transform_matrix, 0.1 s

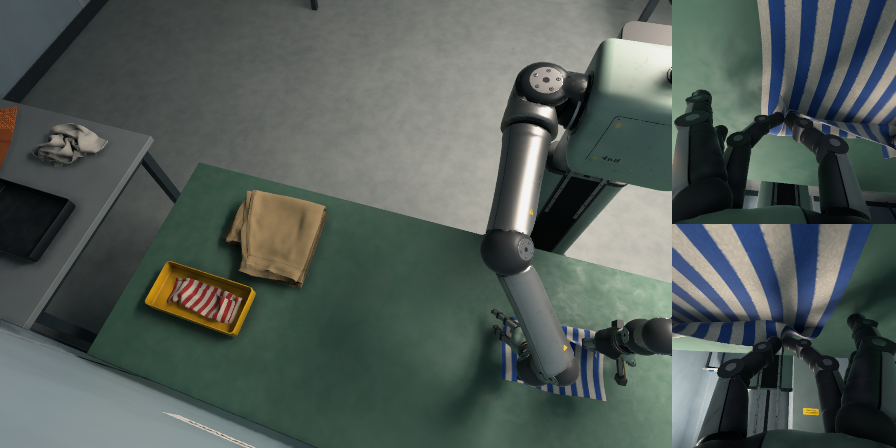R 411 -70 41, -64 4 -76, 6 -99 -10, 0, tips 0 -12 146, 23 77 145, 0 5 148, -23 88 141. L 410 106 44, -12 -1 -99, 13 -99 0, 0, tips 0 10 146, 23 -85 142, 0 -7 147, -23 -77 145. Base. Camera 844 -341 1280, -41 -24 -88, -34 93 -10
right matrix: 0.763 0.056 -0.644 0.411 0.108 -0.993 0.041 -0.070 -0.637 -0.101 -0.764 0.041; gripper: 0.000; thumb: 0.000 -0.012 0.146; index: 0.023 0.077 0.145; middle: 0.000 0.005 0.148; ring: -0.023 0.088 0.141
left matrix: 0.985 0.129 -0.117 0.410 0.128 -0.992 -0.011 0.106 -0.118 -0.005 -0.993 0.044; gripper: 0.000; thumb: 0.000 0.010 0.146; index: 0.023 -0.085 0.142; middle: 0.000 -0.007 0.147; ring: -0.023 -0.077 0.145
base: 0.000 0.000 0.000

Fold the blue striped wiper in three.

right matrix: 0.763 0.056 -0.643 0.411 0.108 -0.993 0.041 -0.070 -0.637 -0.101 -0.764 0.041; thumb: 0.000 0.005 0.138; middle: 0.000 -0.019 0.135; ring: -0.023 0.089 0.140
left matrix: 0.969 0.128 -0.210 0.412 0.125 -0.992 -0.029 0.106 -0.211 0.001 -0.977 0.036; thumb: 0.000 -0.021 0.127; middle: 0.000 0.034 0.116
